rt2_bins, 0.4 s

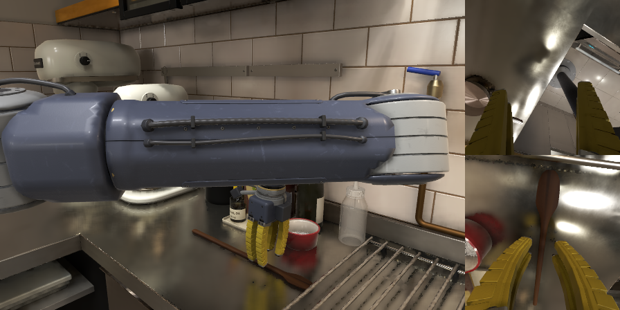R 449 -499 33, 4 5 -100, -81 58 0, 39. L 400 250 283, 0 0 -100, -4 -100 0, 110. Camera -278 -540 453, 96 16 -24, 16 -99 -1

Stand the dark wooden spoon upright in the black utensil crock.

0 129 128 120 128 128 127 185 128 128 128 128 128 128 0
